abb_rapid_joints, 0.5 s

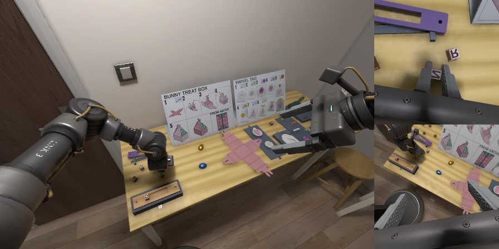R joints -21 127 38 143 -32 10 -68, 408 -214 445, 36 50 -79, 90 -42 15, 110. L joints 79 14 -125 96 -54 -44 1, 543 161 24, 48 9 -87, 19 -98 0, 18. Torso joints 824. Base. Camera 132 6 723, 71 5 -70, 7 -100 0
T_ROB_R: MoveAbsJ [-20.7,127.2,38.2,143.0,-32.0,9.5,-67.8], vmax, fine, tool0;
T_ROB_R: g_MoveTo 110.0;
T_ROB_L: MoveAbsJ [79.1,14.4,-124.8,96.1,-54.0,-43.7,1.3], vmax, fine, tool0;
T_ROB_L: g_MoveTo 18.0;
Set_torso [823.9];
Set_base [0.0,0.0,0.0];

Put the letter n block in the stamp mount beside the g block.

T_ROB_L: MoveAbsJ [84.4,16.9,-124.0,104.3,-56.0,-43.1,-2.3], vmax, fine, tool0;
T_ROB_L: g_MoveTo 14.9;
Set_base [0.2,0.0,0.0];
